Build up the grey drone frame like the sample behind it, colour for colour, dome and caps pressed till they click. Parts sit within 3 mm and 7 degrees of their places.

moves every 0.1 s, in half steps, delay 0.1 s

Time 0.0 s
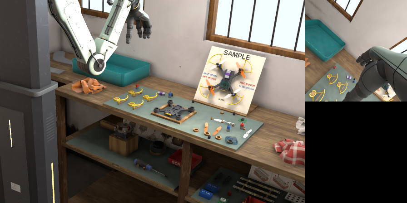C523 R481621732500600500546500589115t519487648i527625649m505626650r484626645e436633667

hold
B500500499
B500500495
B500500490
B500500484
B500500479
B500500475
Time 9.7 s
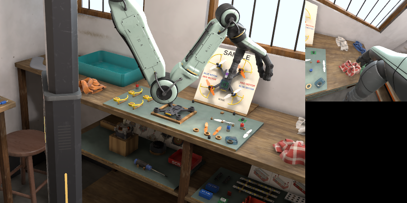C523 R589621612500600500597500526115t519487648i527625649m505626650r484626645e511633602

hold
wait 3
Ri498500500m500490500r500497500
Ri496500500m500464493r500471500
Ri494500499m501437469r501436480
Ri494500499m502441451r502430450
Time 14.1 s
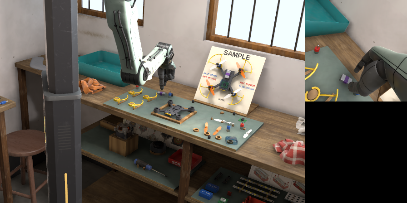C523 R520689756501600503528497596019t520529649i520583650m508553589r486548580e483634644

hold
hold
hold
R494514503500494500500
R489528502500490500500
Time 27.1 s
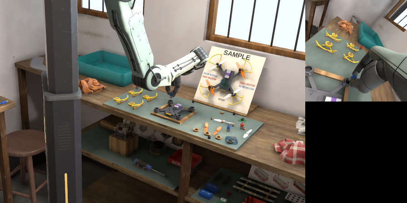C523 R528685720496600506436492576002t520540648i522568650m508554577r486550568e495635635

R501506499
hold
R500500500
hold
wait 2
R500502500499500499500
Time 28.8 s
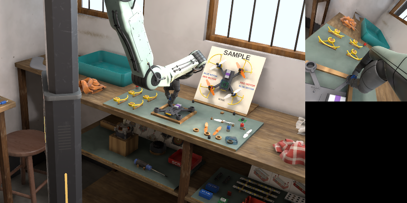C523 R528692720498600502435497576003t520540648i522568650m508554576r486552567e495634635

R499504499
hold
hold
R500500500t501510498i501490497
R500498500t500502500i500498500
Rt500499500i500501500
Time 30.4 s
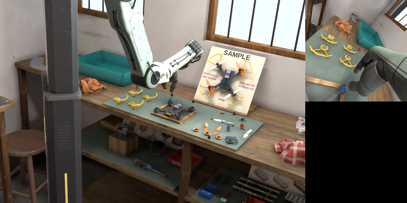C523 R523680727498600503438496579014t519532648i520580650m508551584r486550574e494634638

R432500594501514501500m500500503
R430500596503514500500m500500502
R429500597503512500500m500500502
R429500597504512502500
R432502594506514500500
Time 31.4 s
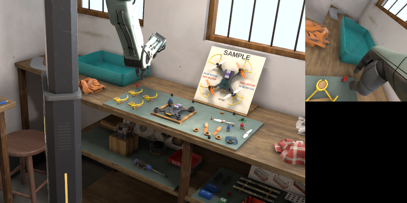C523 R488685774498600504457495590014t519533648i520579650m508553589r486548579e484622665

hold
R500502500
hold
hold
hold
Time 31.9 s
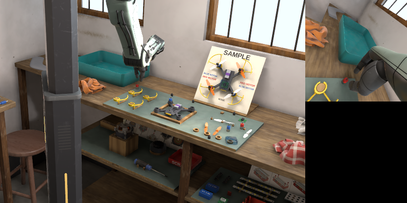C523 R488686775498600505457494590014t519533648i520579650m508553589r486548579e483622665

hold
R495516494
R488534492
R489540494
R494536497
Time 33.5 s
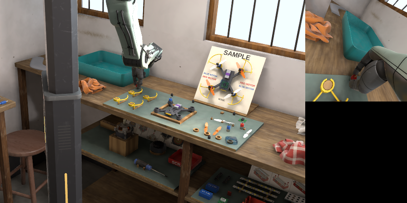C523 R486696774498600505457494590006t519537649i521573650m508553589r486548579e483622664

Rt500505500i500495500
Rt500501499i500498499
Rt500507497i501492497m500500499r500500499
Rt501513496i502486495m500499496r500500496
Rt502517494i503483494
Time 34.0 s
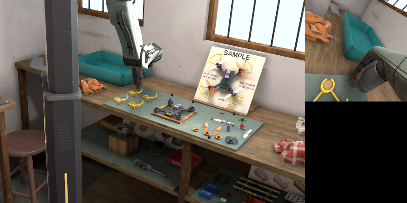C523 R486696774498600505457494590003t519540648i521570650m508553589r486548579e483622664

R503490494t502517495m500500496r500500496
R504474486m500500496r500500497
R509460471m500500496r500500497
R514456453m500500496r500501497
R519458440m500500496r500501497
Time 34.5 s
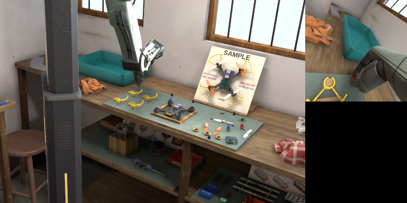C523 R488689768498600506458494590001t519541648i522569650m508552582r486549573e482628656

R526472422500500500500
R532488404m500500496r500501497
R532498393
R532500393
R534502391m500502498r500502498
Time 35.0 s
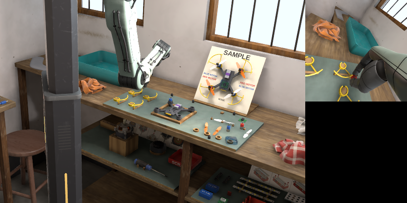C523 R495684744498600507458493590001t519541648i522569650m508553577r486550569e480637639

R534502391
R532502393
R532502393
R533502394
R533502394
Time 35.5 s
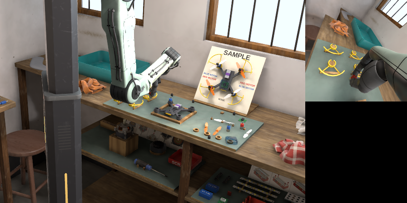C523 R505684712498600507458493590002t519541648i522569650m508555575r486552567e474643614

R530506405
R524508422
R515510451
R508510479
R503508494
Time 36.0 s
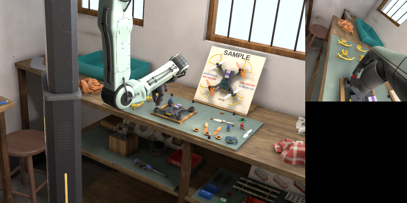C523 R510686694498600507458493590002t519541648i522569650m508555575r486552567e468644606

R501504499
hold
hold
R500500500
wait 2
R500502500
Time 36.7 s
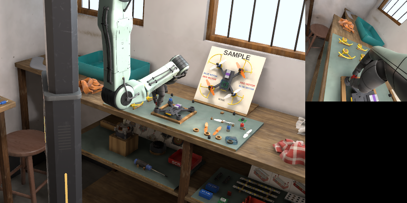C523 R510687694498600506458494590002t519541648i522569650m508555575r486552567e468644606

R500506503497500500500
R498508504
R500508503499500499500
R500508500
R500508500
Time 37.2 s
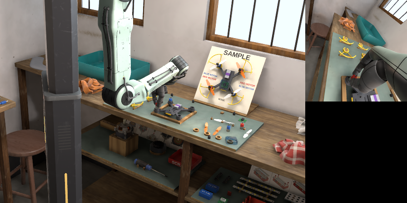C523 R510688695498600504458496590002t519541648i522569650m508555575r486552567e469644606

R500510500
R500510500
R500510500
R500510500
R500508500
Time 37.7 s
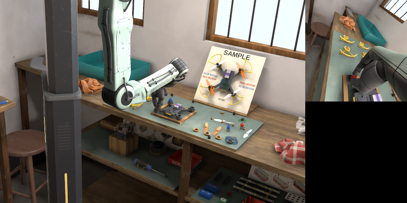C523 R510692695498600504457495590002t519541648i522569650m508555575r486552567e469644606

R500506500
hold
hold
R500500500t502513496i502487496
Rt501505499i501495499
R500500500t500499500i500501500
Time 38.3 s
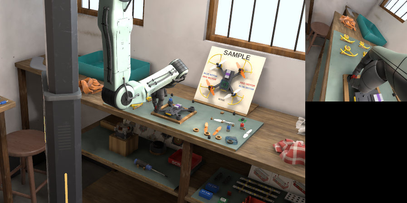C523 R510692695498600504458496590002t519541648i522569650m508555575r486552567e468644606

hold
Rt500499500
R500498500t500499500i500501500
R500484500t500498500i499502500
R501472499t500494500i499508500m500500502r500499503
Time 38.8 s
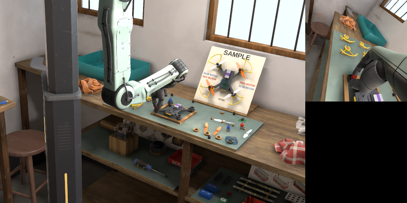C523 R510692694498600504458496590006t519538649i522571650m508555575r486552567e468644606

R512466495m500497505r500499506
R529468487t500497500i499505500m500498510r500499506
R556480476m500499505r500499506
R582494466m500500503r500499506
R597500458m499500503r500498505
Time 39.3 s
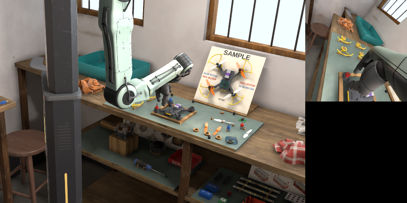C523 R517684691499600505458495590013t519533649i520579650m508552583r486551574e471643608

R606502453m499500503r500498504
R608500453500500500500r500499502
R608500453m500500503
R608500453m500500503
R607500451
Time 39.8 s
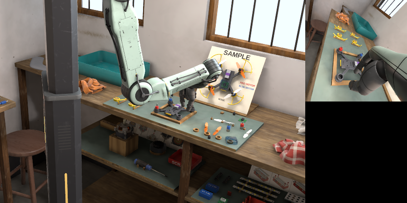C523 R546684679498600506458494590013t519533649i520579650m508552586r486548580e488641614

R608500453m500501502
R608500453500500500500
R606500453
R601500454
R590500462
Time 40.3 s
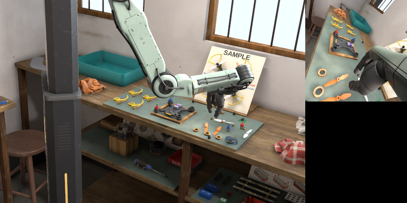C523 R576685666497600506457493590013t519533649i520579650m508553589r486548580e512632615

R572502470
R542508481
R517508492
R506506497
hold
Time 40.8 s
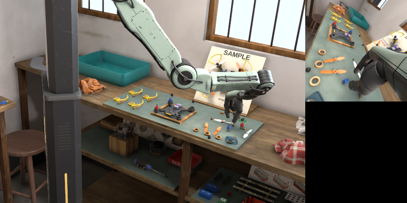C523 R592686658497600506457493590013t519533649i520579650m508553589r486548580e528623615

hold
hold
hold
R493516498
R487534495
R489540494
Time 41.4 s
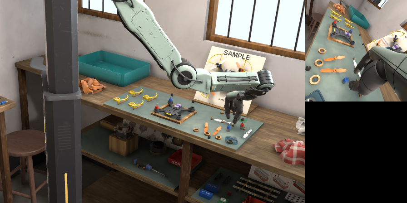C523 R592688658498600506457494590013t519533649i520579650m508553589r486548580e527623615

R494534497
R496524498
R500514500
R500506500
hold
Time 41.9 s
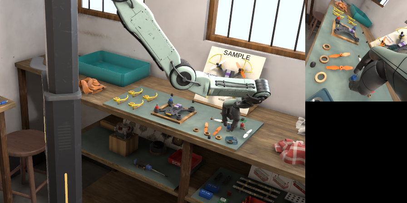C523 R590696657497600506457494590013t519533649i520579650m508553589r486548580e526623614

hold
Rt500503500i500495500
Rt500505500i501494500
Ri501493500
Rt500504500i501493500
Rt500504500i500494500
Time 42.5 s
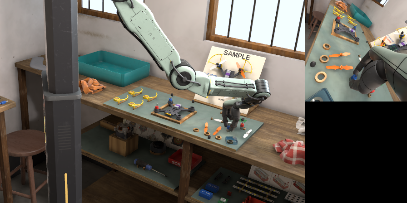C523 R590696657498600506457494590006t519538649i521572651m508553590r486548580e526624614

Rt500504500
Rt501503499i501495498
Rt501509497i502489496m500500497r500500497
Rt502515495i503483494m500500496r500500496
Rt502517495i503484494
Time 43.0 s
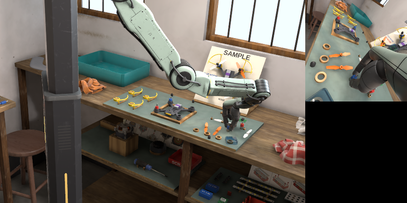C523 R590696657498600506457494590003t519539649i522569650m508553589r486548579e526624614

R496490501i503483494m500500496r500500497
R487474504m500500496r500500497
R471462510i502484494r500500497
R451456517m500500496r500501497
R437458522r500501497
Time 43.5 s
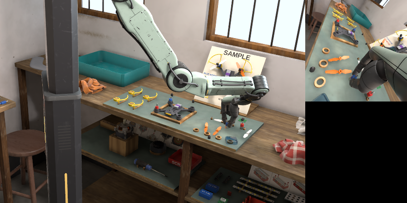C523 R587691658498600506457494590002t520539649i522568650m508553583r486549573e522627614

R421472529m500500496r500501497
R405488535
R396498537501500504500m500500497r500501497
R395502536
R395502536t502517494m500501498r500501498
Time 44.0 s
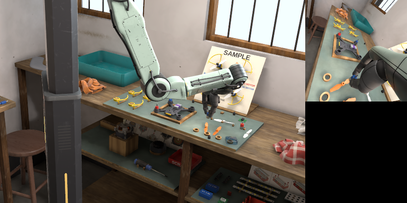C523 R564685667498600506458494590002t519539649i522568650m508553578r486550569e501637614

R398500536501500501500
R412502531
R428506525
R455508516
R481510506
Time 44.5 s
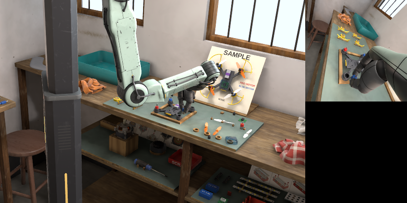C523 R538685675497600506458494590002t519540648i522568650m508554576r486551567e481642611

R496508501
hold
R500500500501500501500
hold
hold
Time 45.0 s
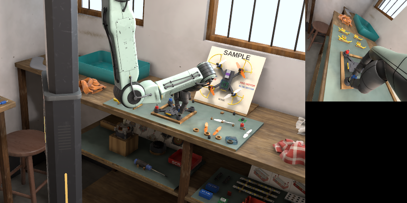C523 R536687676496600507458493590002t519540648i522568650m508554576r486551567e479643610

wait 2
R500502503499500499500
R498506504494500497500
R498508504492500497500
R498508504494500497500
R500508503
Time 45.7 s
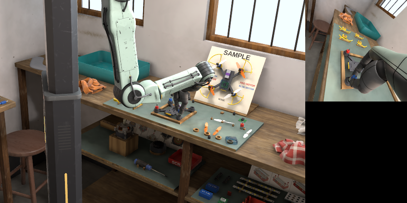C523 R536688677498600503458496591002t519540648i522568650m508554576r486551567e479643610

R500510500
R500512500
R500498500
hold
R500496500
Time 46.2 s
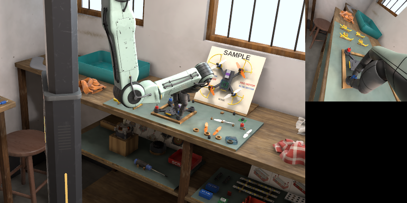C523 R536689677499600502458497591003t519539648i522568650m508554576r486551567e479643610

hold
hold
hold
R501502501
R503502503499500501500
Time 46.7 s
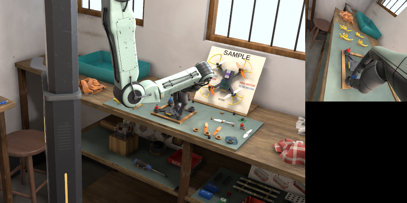C523 R536689677499600502458497591003t519539648i522568650m508554576r486551567e479643610

R500502500
R497500500
R496500498
R496500496
R500500494
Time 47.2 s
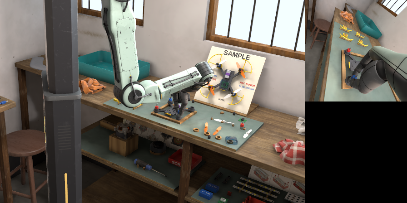C523 R535689677498600502458498591003t519539648i522568650m508554576r486551567e479643611

R504500496
R506500497
R506500500
R504500504
hold
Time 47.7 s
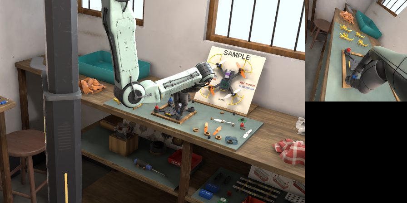C523 R536689677498600502458498591002t520540648i522568650m508554576r486551567e479643611

R500500503
R497500500
hold
hold
hold
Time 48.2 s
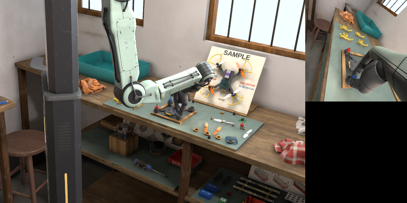C523 R536689677498600502458498591002t519540648i522568650m508554576r486551567e479643611

R500502500
R500506500
R500508500
R499508499
R497508500
R499510501
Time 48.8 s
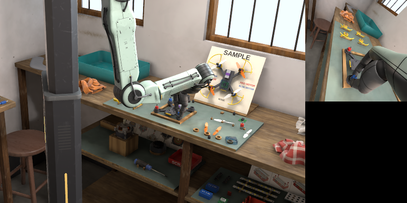C523 R536691677498600502458498591002t519540648i522568650m508554576r486551567e479643611

hold
R500500500
hold
hold
hold
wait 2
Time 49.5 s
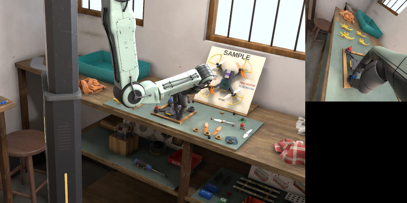C523 R535692677498600502458498591002t519540648i522568650m508554576r486551567e479643610

Rt502515496i502486495r500501500
R500498500t501507498i501494498
Rt500499500i500501500r500499500
Rr500499500
Rt500499500
R503498500i500501500
